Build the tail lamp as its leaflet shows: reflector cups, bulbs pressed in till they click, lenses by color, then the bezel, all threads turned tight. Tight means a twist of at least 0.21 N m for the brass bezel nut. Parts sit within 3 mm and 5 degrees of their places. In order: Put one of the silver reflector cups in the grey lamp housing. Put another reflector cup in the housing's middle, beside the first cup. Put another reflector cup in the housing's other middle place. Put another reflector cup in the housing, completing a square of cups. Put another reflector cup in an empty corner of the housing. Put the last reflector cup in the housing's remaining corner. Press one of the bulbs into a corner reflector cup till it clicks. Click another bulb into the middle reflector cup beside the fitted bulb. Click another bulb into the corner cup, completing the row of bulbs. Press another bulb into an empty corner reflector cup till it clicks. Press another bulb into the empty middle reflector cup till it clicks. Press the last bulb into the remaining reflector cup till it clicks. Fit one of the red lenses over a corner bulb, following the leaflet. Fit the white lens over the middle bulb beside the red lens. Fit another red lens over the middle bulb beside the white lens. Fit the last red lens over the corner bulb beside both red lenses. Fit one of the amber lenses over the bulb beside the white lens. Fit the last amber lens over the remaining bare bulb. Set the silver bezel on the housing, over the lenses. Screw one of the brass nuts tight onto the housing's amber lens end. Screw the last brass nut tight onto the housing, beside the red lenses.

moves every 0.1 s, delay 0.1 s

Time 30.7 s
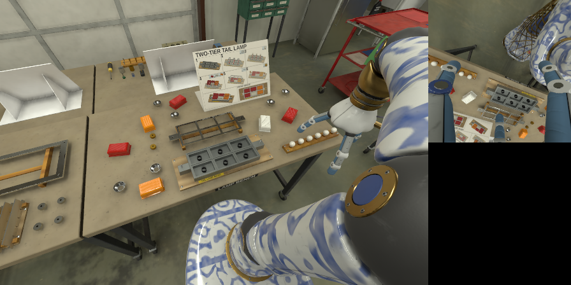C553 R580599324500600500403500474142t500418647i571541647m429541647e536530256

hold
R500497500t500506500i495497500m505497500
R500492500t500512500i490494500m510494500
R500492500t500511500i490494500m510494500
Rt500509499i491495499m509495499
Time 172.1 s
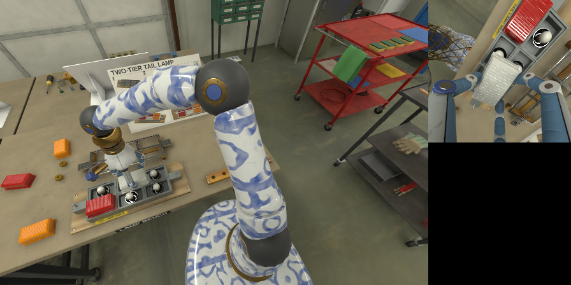C553 R428642323499600493456506590061t500458647i532519646m468519646e504547316

R487517485499506500500
R493515491
R497509496
R499503499500500501500
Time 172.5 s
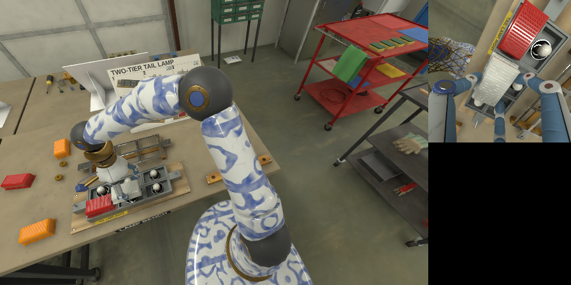C553 R423649317499600492464507593061t500458647i532519646m468519646e497550316

hold
hold
hold
hold
R500505500500501500500
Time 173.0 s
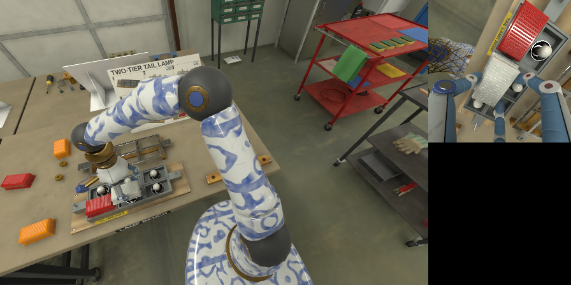C553 R423649317498600492464507593061t500458647i532519646m468519646e497550316

R500511499500501501500
R500514499500501501500
R500513500
R500511500
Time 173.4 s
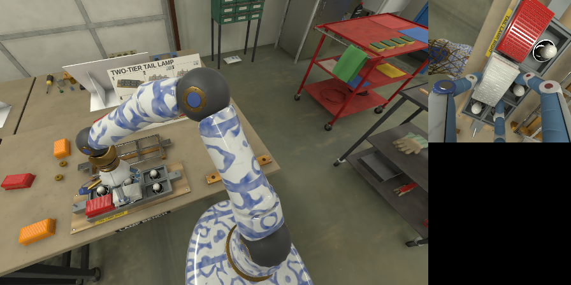C553 R423653317497600492465506593061t500458647i532519646m468519646e496551317

R500508500
R501503501i499493499m503492499
R502501503t500508498i499496499m502495499
R502500503t500503500i500498500m501498500
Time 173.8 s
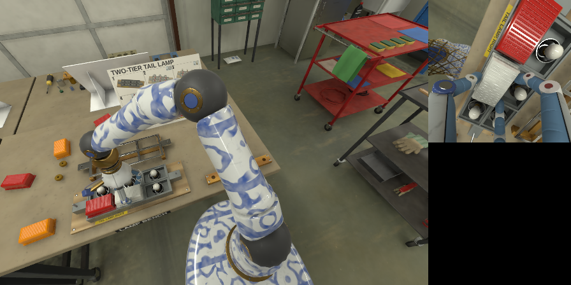C553 R423656317497600492465506593062t500458647i532519646m468519646e495553318

Rt500499500i500501500m499500500
Ri501501500m498501500
Rt500499500i502501500
Rt500499500i503501500m497501500
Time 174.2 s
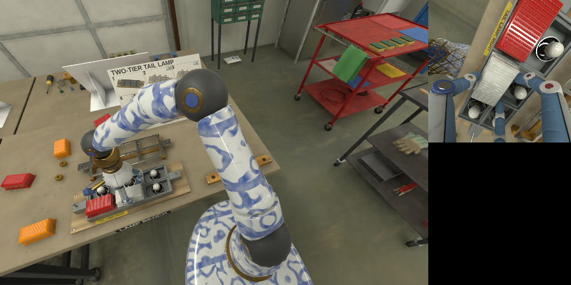C553 R423656318497600492465506593065t500455647i532520646m467520646e495553318

Rt500498500i503501500m497502500
Rt500498500i502501500
hold
R500499499m499500500
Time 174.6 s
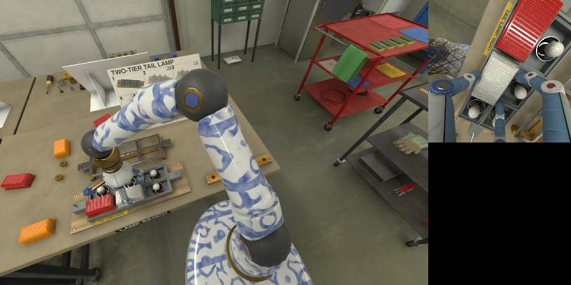C553 R423656318497600492465506593070t500453647i535521646m464521646e495553318

hold
Rt500501499i503502500m498501500
Rt500502500
Rt500502500i503501501m498501501
hold
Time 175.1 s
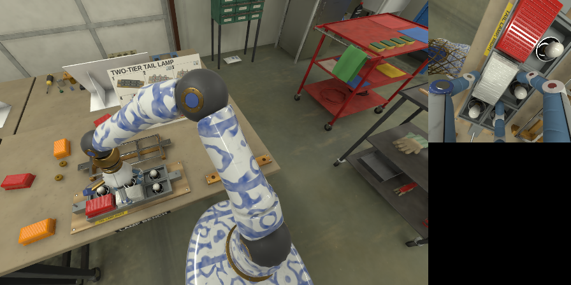C553 R423656317497600492465506593072t500454647i537522646m463522646e495552318

R500498500t500498500i503502501m496502501
R500489500t500495500i505503500m495503500
R500480500
R500477500
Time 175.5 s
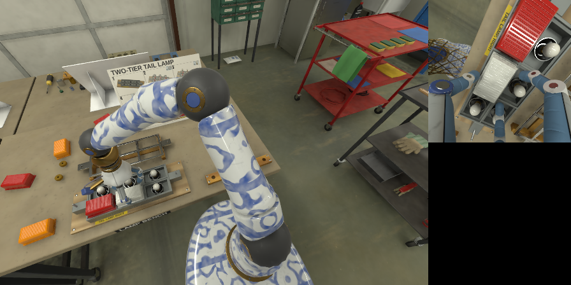C553 R423653317497600492465506593080t500451647i541524647m458524647e496552317

R500480500
R500488500
R500495500
hold
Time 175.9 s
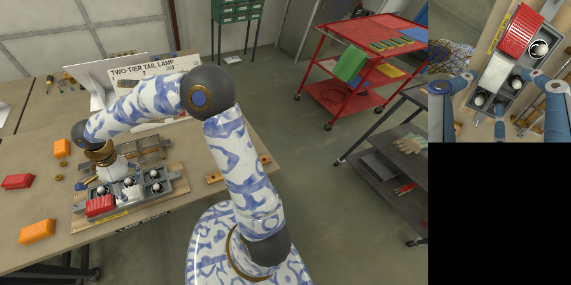C553 R423647317497600492465506593084t500450647i543525647m457525647e498549315

hold
hold
B500502500
B499506500
B499511500
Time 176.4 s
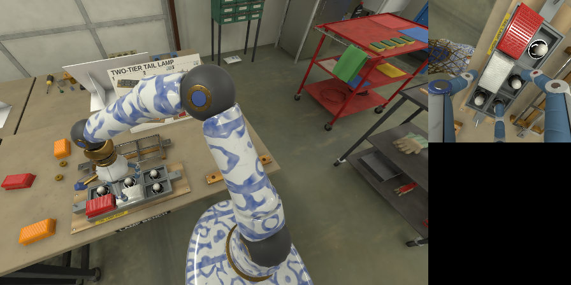C553 R423646317497600492465506593084t500450647i543525647m457525647e498549315

B499515500
B499519500
B498523500
B497526500
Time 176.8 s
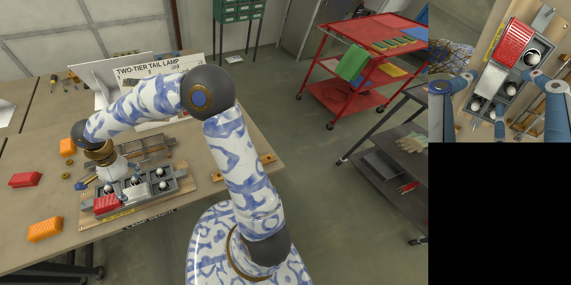C553 R423646317497600492465506593084t500450647i543525647m457525647e499549315

B497530500
B497534500
B497538499
B496541499
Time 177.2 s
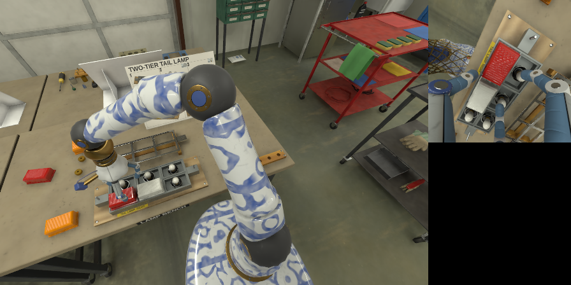C553 R423647317497600492465506593084t500450647i543525647m457525647e500549315

B496543500
B496545500
B496548500
B496550500
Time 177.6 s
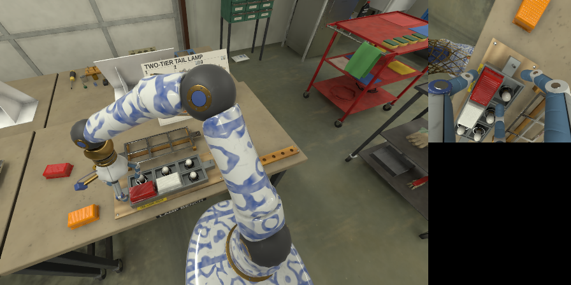C553 R423646317497600492465506593084t500450647i543525647m457525647e500549316

B496550500
B495550499
B495552499
B495552500
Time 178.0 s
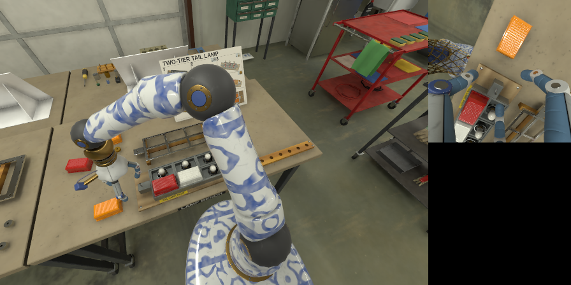C553 R423646317497600492465506593084t500450647i543525647m457525647e500549316

B496551500
B496551499
B496550500
B495548500
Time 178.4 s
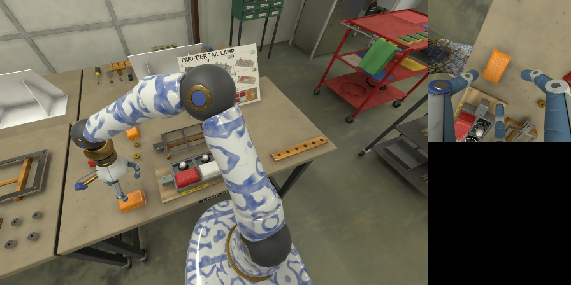C553 R423647317497600492465506593084t500450647i543525647m457525647e501549316

B495546500
B496544500
B497541500
B497539499
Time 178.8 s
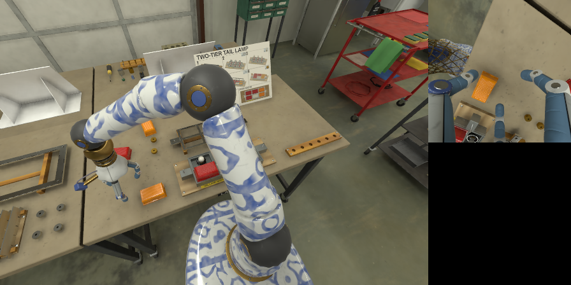C553 R423646317497600492465506593084t500450647i543525647m457525647e500549316

B497535500
B497532500
B497529500
B498525500
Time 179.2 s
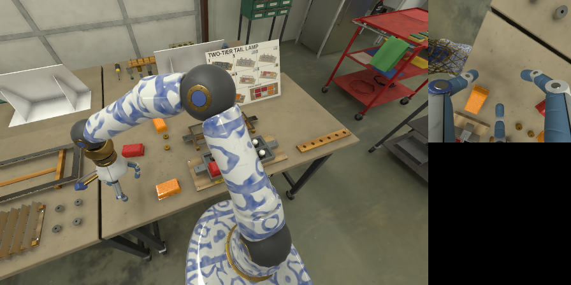C553 R423647317497600492465506593084t500450647i543525647m457525647e500549315

B498520500
B498516500
B499512500
B500507500
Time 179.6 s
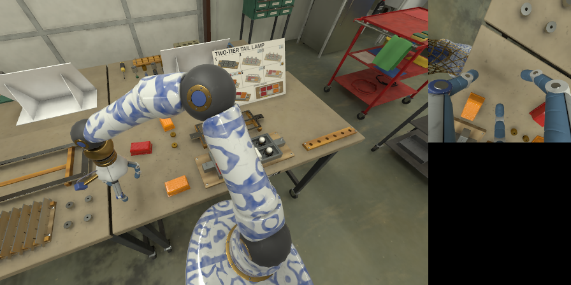C553 R423646317497600492465506593084t500450647i543525647m457525647e499549315

hold
hold
hold
hold
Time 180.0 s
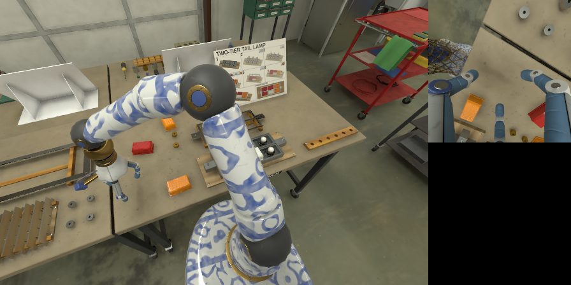C553 R423646317497600492465506593084t500450647i543525647m457525647e498549315

R505498515501501501500t500497500i503501500m497501500
R511496531503502502500t500492500i508504500m492504500
R517496547504504503500t500487500i512507500m488507500
R520498555505506504500t500487500i512507500m488507500
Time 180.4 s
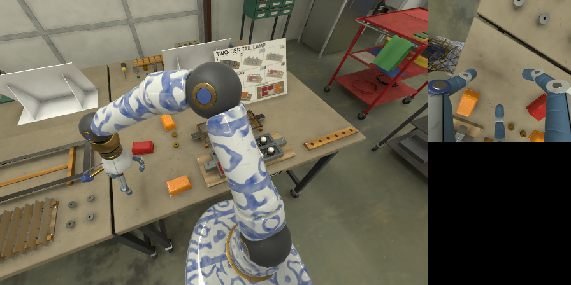C553 R426645326495600495467503594095t500444647i548527647m452527647e501548315

R522500560506507505500
R523500562507507506500
R523500563508507506500i501501500e521501510
R523500561508508507500e520503511
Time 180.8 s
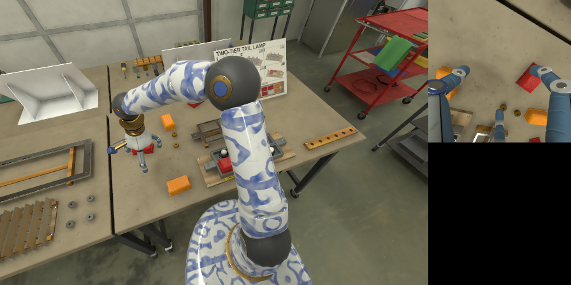C553 R435645352487599504476493597117t500434647i558533647m443533647e509547319

R523500561508508508500e519503510
R523500562508509508500e518505511
R523500563509509508500e517507513
R523500562509509509500
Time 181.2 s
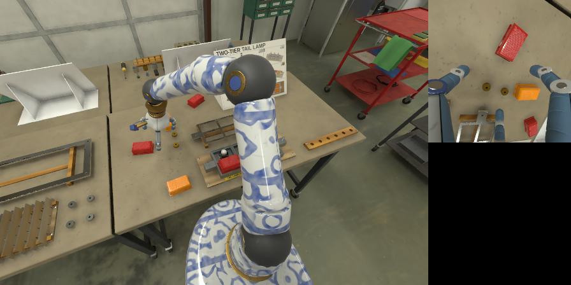C553 R445646378478596517490481598117t500434647i558533647m442533647e517549324

R523500562508508510500
R523500562508508510500
R522500562507508510500
R522500562507508510500
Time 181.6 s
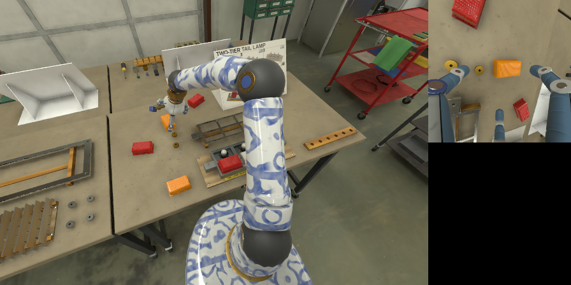C553 R454646404468590530504470595117t500434647i558533647m442533647e524555330

R523501563507508510500
R522500563507508510500
R521500561506507509500
R520501558505505508500e511541523
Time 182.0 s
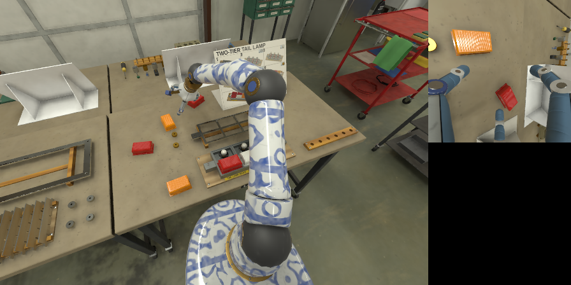C553 R464646430461582541519464591117t500434647i558533647m442533647e531566340

R519504553505505508500
R517507547504504507500
R512511536504503505500
R508516527503503504500
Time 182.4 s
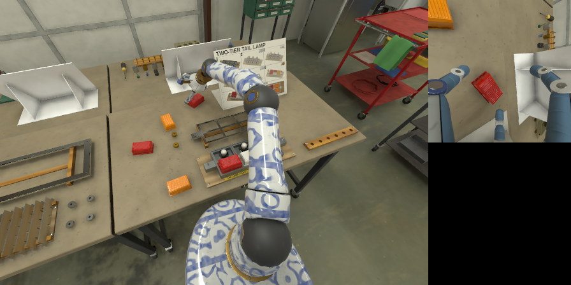C553 R472647452456576547528461588117t500434647i558533647m442533647e533583349

R505517517
R502516510
R500510505
hold
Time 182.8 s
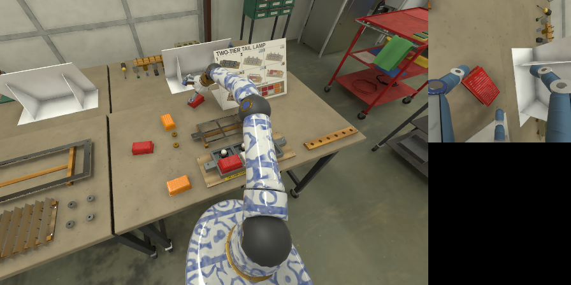C553 R474654458455574549530461587117t500434647i558533647m442533647e531594352

hold
hold
R500507503502498502500
R501515505503496504500
R500519505503496504500
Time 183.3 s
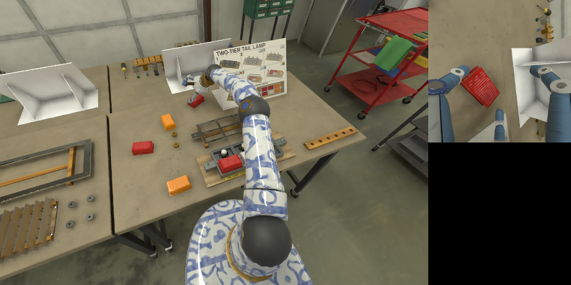C553 R473655459453573550530460587117t500434647i558533647m442533647e531596353

R498517503
R498513502502499501500
R499510501
R500505501
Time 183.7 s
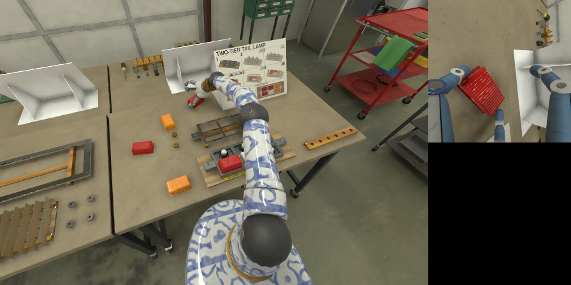C553 R473662460449570550528458586117t500434647i558533647m442533647e532603354

hold
R499500500
Rt500504500i498499500m502499500
Rt500509500i493496500m507496500
Rt500512500i490494500m510494500
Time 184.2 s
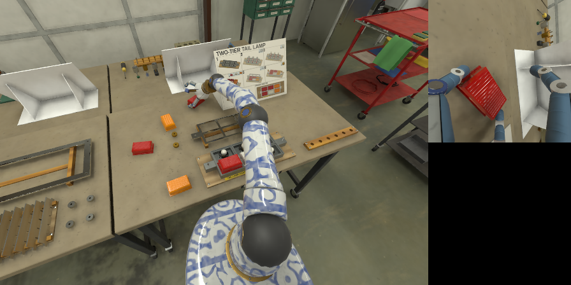C553 R473664461449569551528458586116t500434647i557533647m443533647e532604354

Ri490494500m510494500
Rt500505500i491495500m509495500
Rt500495500i499499500m502498500
Rt500499500i496498500m506495500
